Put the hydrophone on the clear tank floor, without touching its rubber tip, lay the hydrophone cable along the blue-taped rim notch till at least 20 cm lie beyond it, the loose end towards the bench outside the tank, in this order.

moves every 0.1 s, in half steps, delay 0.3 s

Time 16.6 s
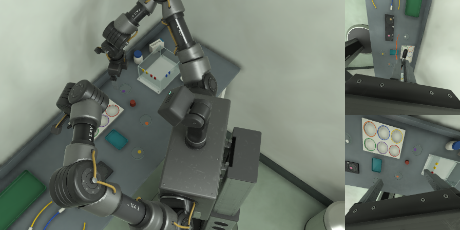C561 R446829482500600500521500598110e494728507 L422769395481596519433473569008e446705319

B500500456
B500500450
L506498499 B500500445
B500500439
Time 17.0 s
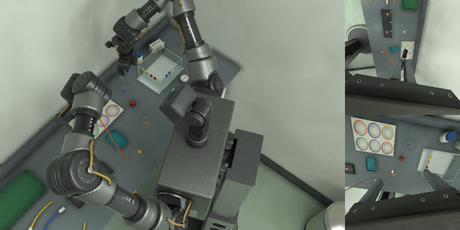C561 R456830490500600500529500596110e506728510 L424769405483596521439473574008e442705327

R500500500 L498502502 B500500434
B500500429
L502500502500502500500 B500500424
B500500422
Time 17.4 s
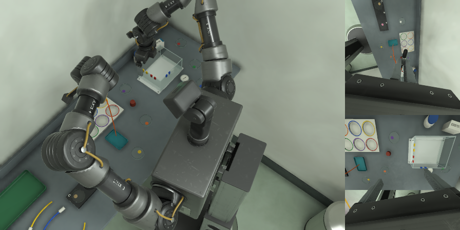C561 R477829500500600500544500590110e530728513 L432769421486596524452473583008e437705342

R504498500 B500500419
R502500500 B500500417
B500500416
B500500414
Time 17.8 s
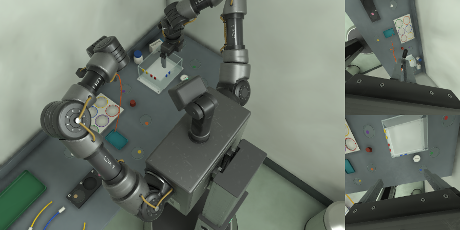C561 R507829510500600500563500578110e561728510 L446769443492596526472473592008e433706364

B500500414
B500500416
B500500416
B500500418
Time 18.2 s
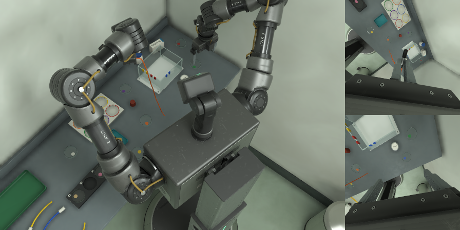C561 R543830512500600500580500560110e595728499 L467769463499596527496473596008e434706390

B500500420
B500500423
B500500428
B500500431
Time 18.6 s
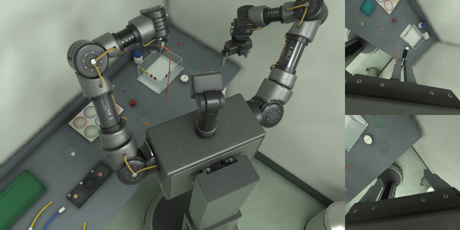C561 R577830505500600500593500538110e625728480 L491769476505596527520473594008e442705413

L498498498 B500500436
R498498500 B500500442
B500500448
B500500454
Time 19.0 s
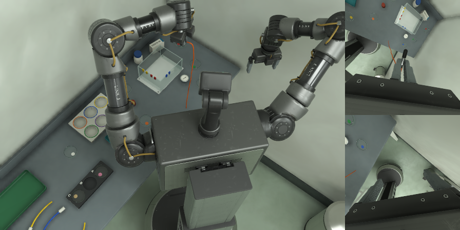C561 R606830492500600500599500517110e647728457 L516769483511596525540473588008e454705433

B500500460
R498500500 L496500500 B500500467
B500500474
B500500481
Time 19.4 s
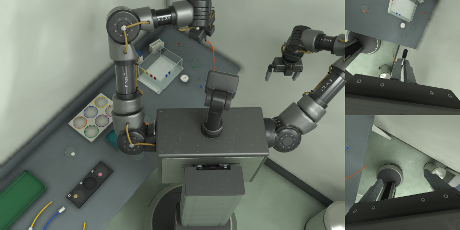C561 R624829479500600500600500501110e659728438 L534769484515596523553473580008e464705444

B500500488
R496500502 L496500500500498500500
hold
L498500500
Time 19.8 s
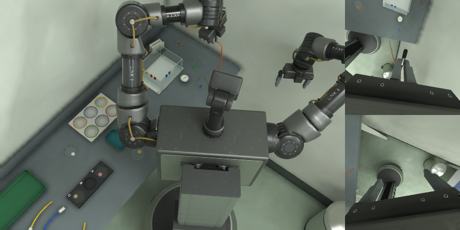C561 R633829472500600500600500493110e664728428 L543769484517596522560473575008e470705450

hold
hold
hold
hold
